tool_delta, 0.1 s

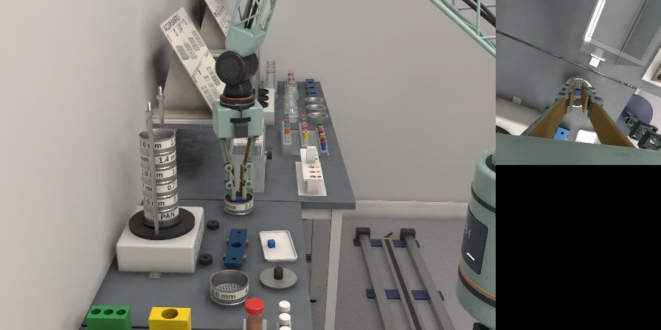R -25 647 1428, 0 100 0, 98 0 20, 15. Camera 703, 0 37 93, 100 0 0

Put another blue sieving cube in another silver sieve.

R500500513500500500494
